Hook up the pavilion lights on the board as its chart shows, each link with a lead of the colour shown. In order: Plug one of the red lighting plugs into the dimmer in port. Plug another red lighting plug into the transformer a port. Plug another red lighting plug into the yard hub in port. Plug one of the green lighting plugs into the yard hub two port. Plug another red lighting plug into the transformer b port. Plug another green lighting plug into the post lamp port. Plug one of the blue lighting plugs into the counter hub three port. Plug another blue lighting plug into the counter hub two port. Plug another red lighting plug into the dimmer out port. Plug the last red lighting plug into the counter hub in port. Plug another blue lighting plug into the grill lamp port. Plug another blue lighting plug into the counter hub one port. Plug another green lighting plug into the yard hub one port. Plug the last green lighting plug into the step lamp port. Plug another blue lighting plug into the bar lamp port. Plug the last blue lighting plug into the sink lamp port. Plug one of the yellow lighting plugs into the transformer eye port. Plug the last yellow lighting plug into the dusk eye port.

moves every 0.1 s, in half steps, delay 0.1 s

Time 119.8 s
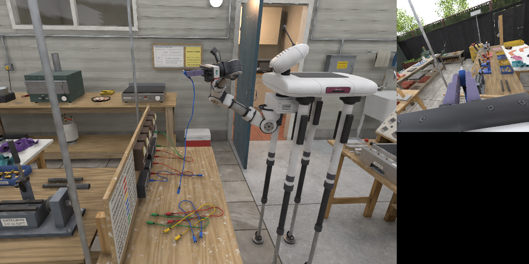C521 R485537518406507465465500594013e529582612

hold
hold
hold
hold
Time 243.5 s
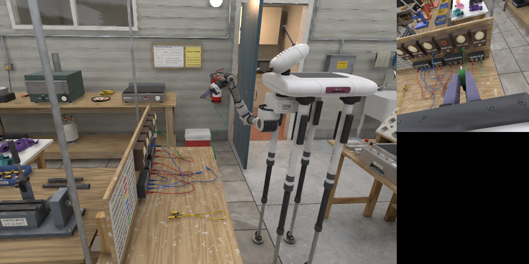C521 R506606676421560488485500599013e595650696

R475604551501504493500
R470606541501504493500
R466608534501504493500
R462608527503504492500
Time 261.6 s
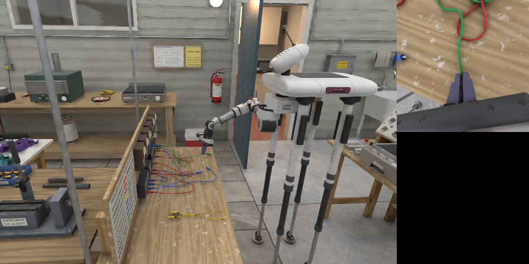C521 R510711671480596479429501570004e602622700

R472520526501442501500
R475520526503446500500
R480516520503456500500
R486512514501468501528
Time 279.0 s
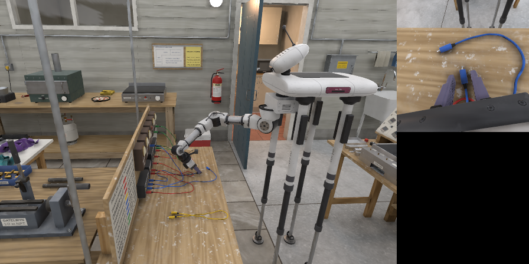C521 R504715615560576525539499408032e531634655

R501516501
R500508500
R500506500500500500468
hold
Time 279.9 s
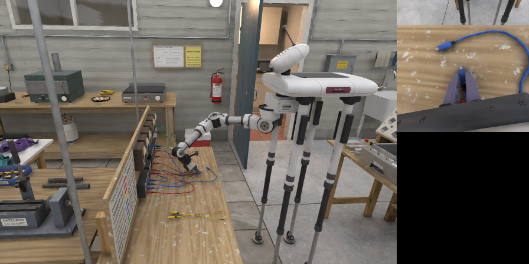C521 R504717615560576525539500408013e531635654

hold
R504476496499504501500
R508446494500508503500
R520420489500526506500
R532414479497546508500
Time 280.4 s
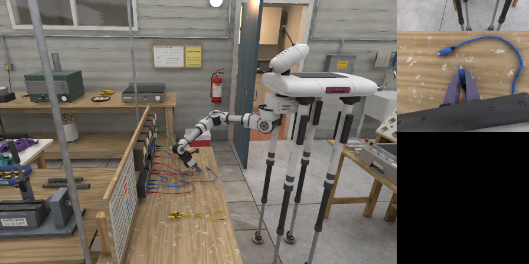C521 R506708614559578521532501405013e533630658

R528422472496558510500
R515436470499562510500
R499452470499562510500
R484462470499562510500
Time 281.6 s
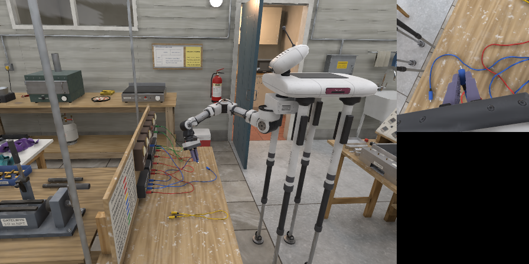C521 R497684596526589463417500444013e548615676

R467476476501562501500
R466476475501560501500
R466474475500562500500
R466474475497562500500
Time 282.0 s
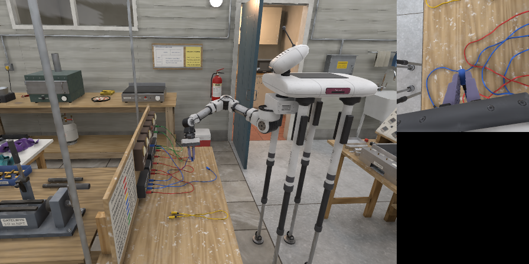C521 R491679591507590457401501485012e550607676

R465476476497562500500
R463476477494560500500
R463474477494560500500
R465474479493560501500e500460486
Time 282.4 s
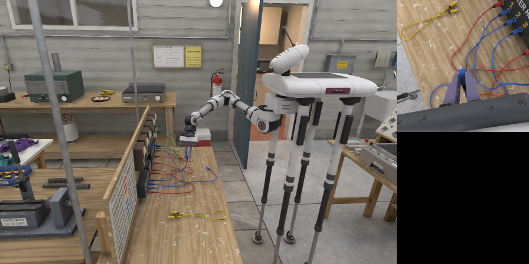C521 R483674586487589456404500528013e551597673

R465474479493562501500e496484493
R463474477492562503500e492506497
R462476479492560506500e487510493
R462476479493560507500e483506486
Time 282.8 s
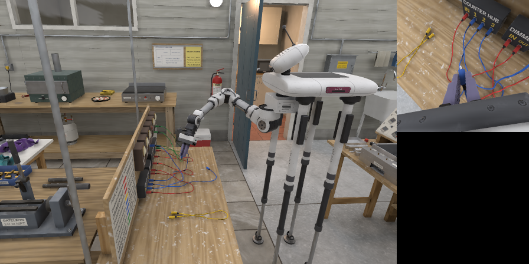C521 R475669581467586462425500566013e549597672

R462474482493562507500e477500477
R459474482492562509500e472504472
R455474483493560510500e462510462
R446476483496560510500e456506451
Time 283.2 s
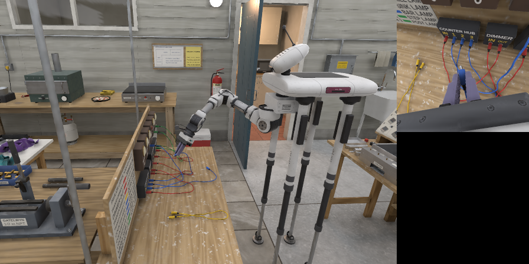C521 R466663578447582477460500592013e543598666

R431480485497558511500
R414484485497550511500
R404492489499532507500
R402502493500516503500
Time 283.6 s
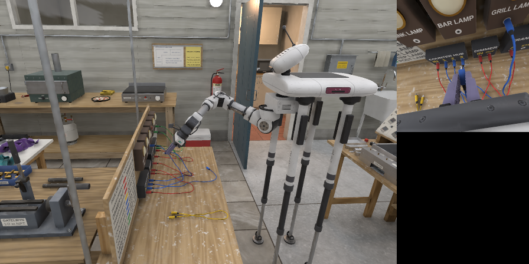C521 R450660574437577495492500600013e533599652

R417508499
R436506499
R466504500
hold
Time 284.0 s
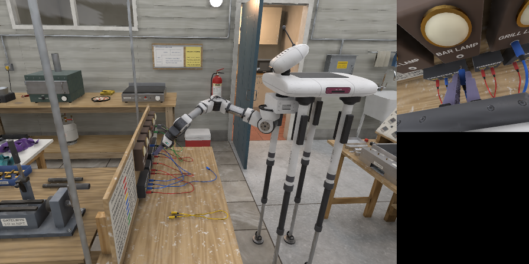C521 R436661574436577497495500600013e529603645

hold
hold
R490500501
R480500503
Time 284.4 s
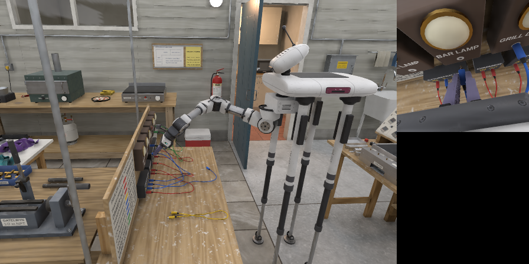C521 R436661574436577497495500600013e529603645

R479502501
R480502500
R480500500
R480500500499500501500
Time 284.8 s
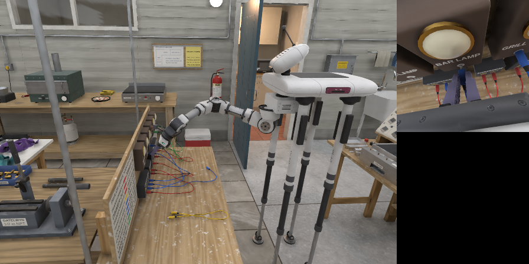C521 R432661574437577497495500600013e527605643

R476500499
R473502499
hold
hold
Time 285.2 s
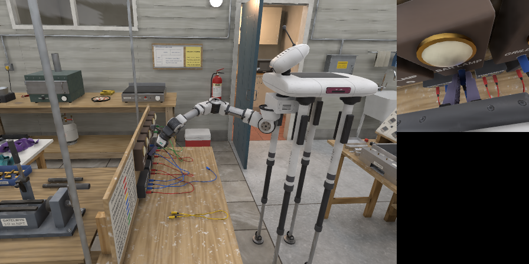C521 R430662574437578497495500600013e526606642

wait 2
R493500501
R500498500
R501498501
hold
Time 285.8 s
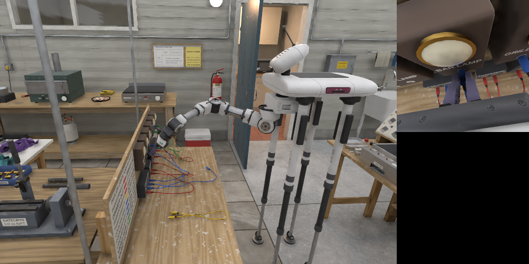C521 R430662574436577496495500600013e527605643

hold
R500498500500500500520
R497500500
hold
R500498500
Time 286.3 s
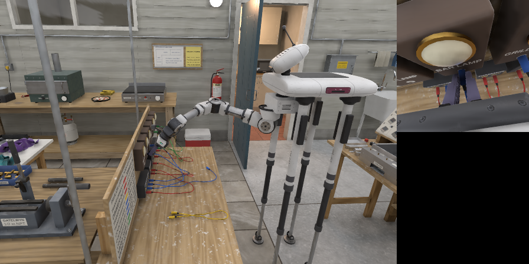C521 R429661574436577496494500600028e527606642

R518482501
R540462506
R569464518e533456544
R591482528
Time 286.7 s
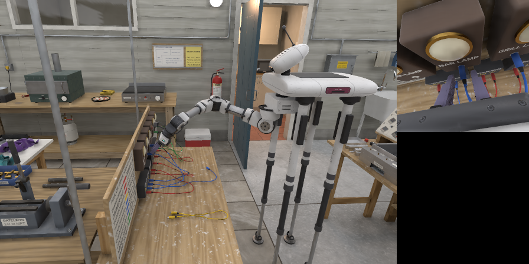C521 R437656576436577496494500600033e530600647

R602496537501502499500
R603504538501506496500e544492566
R599520542500514492500e534512556
R595540546500526486500e523516540
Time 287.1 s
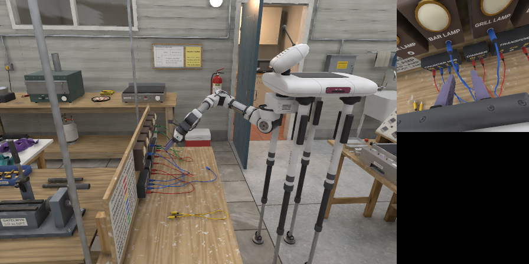C521 R458656584437578499499500600033e539597661

R589558546499536482500
R586566546499540479500
R586570546496542476500
R588570548494544477500
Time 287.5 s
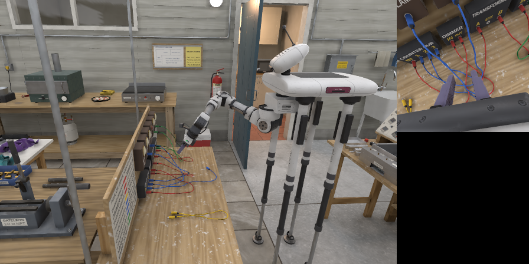C521 R476669593450585513525501597033e542600666

R589568546493544479500
R588568545493542479500
R588566542490542479500
R588568542489544480500
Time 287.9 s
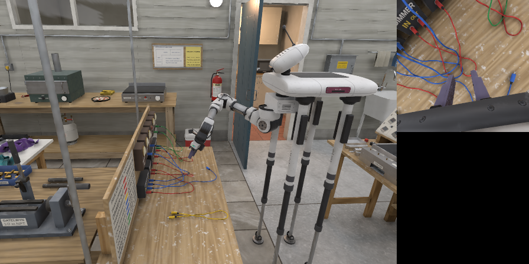C521 R494682602467592520553500585033e545606671

R586566541487544482500
R586566541487542482500
R586564541486542483500
R582562539489540489500
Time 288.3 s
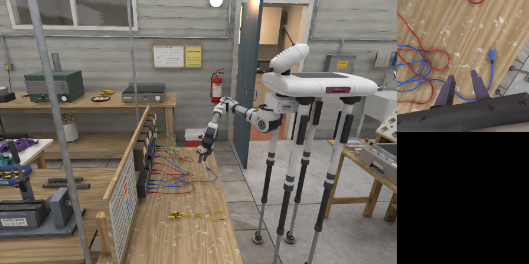C521 R512696611484597518577500564033e553616680

R565550537510532504500
R544536532534524517500
R528522525547516524500
R517512523548512525500
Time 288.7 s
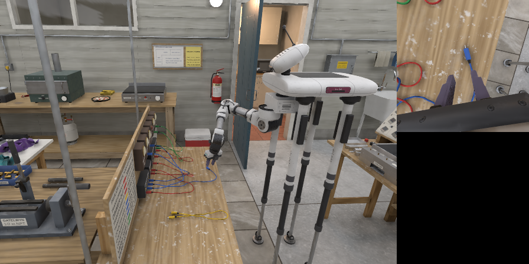C521 R523704617481591537587499549033e550618678

R510506518541508524500e426492427
R507502513531506517500e443494438
R504500507517504508500e469494463
R501500501e490504487
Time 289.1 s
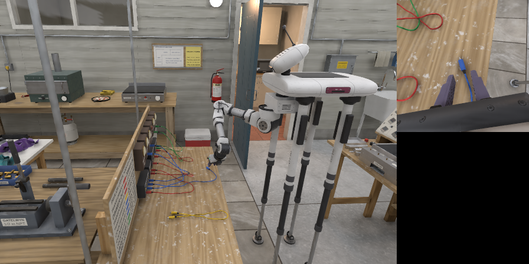C521 R524705620472577557590500544033e538617666

R500500500501500501500e496498496
Re497498497
hold
R499502501
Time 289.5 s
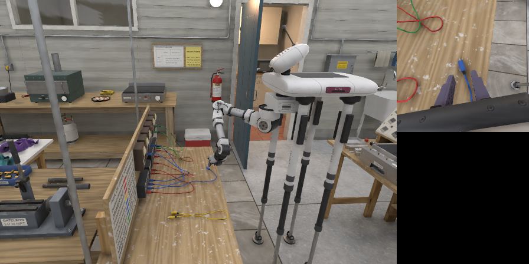C521 R524705620471576558590500544033e538617666

R493512513499494499500
R484524527500488500500
R479534538500484500500
R477538540500484500500
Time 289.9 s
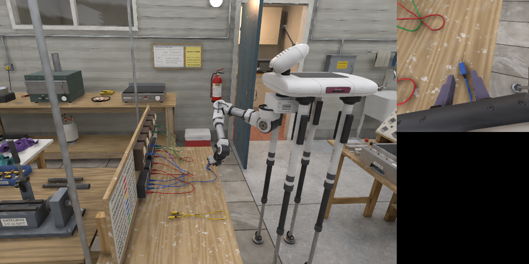C521 R522709625468577556586500551033e541616669

R482538530500490500500
R489534517500494500500e513530516
R496526507e513538516
R499518504e510536516
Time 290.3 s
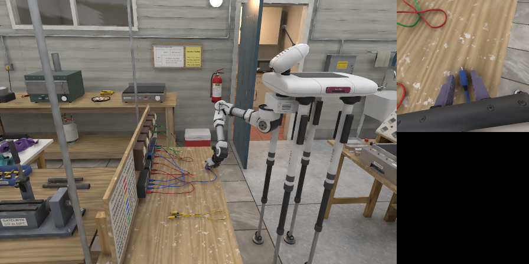C521 R519716629465577554583499555033e543621672

R500508500e507522507
R500506500500500500468e501508501
hold
hold
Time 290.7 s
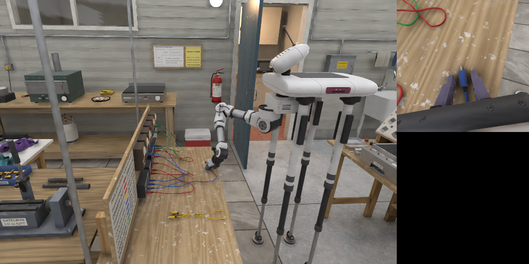C521 R519717629465576554583499555033e544623673

hold
hold
hold
hold
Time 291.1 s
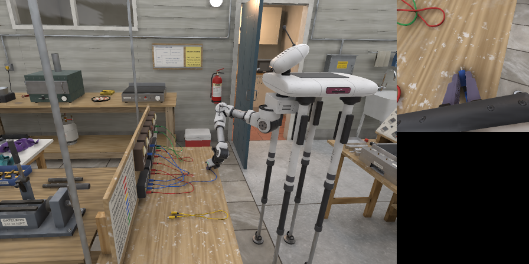C521 R520717630466576555584498555013e544623673

hold
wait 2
R496478496494500500500
R494450492490498496500
R494438480476494484500
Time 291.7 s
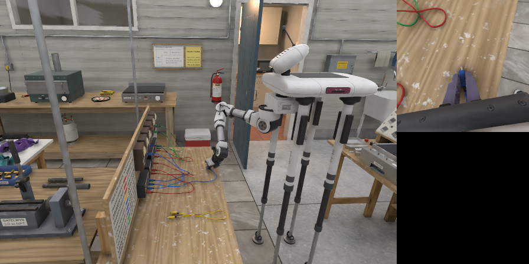C521 R519712629466578552583500555013e546619675

R494440466462490473500
R487440453456486468500
R480438441459482470500
R469438427476476484500
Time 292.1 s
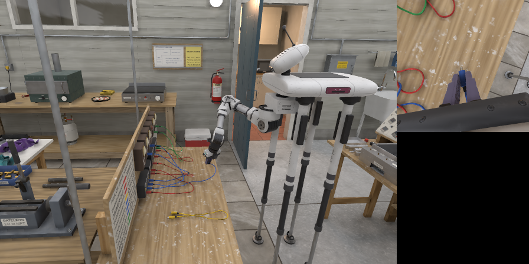C521 R517700620481595526578499563013e557609682

R459440417497470500500
R453446411509466508500
R452450410510464513500
R452450410509464514500
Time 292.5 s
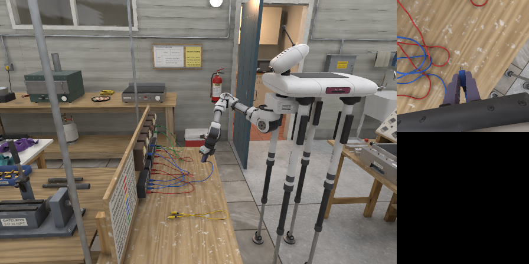C521 R507688602473594522561500579013e546604671

R452450410509466514500
R450450408507466516500
R449452407507464516500
R452450407506464517500
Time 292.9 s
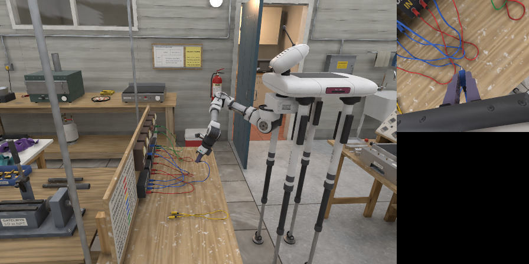C521 R497678583458589519540500592013e536599657

R449450407504466516500
R442452411503468517500
R432456415501468516500e474504452
R422460425500472514500e474524463
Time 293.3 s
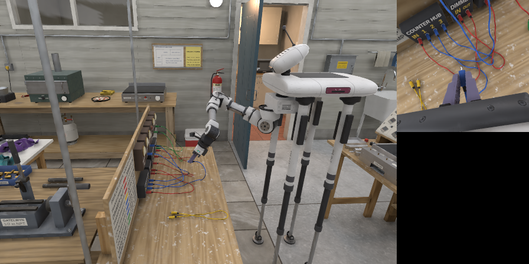C521 R485668565445583510517500599013e530597645

R414466434500476511500e476526465
R407470441500478511500
R404472444500480511500
R401478452499484510500
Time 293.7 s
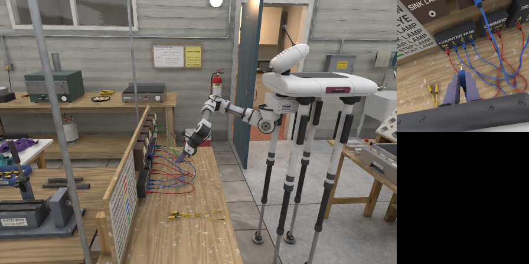C521 R467662552439579501501500600013e526601636

R397486462499488507500
R395496478499492504500
R400502487499496504500
R418506495
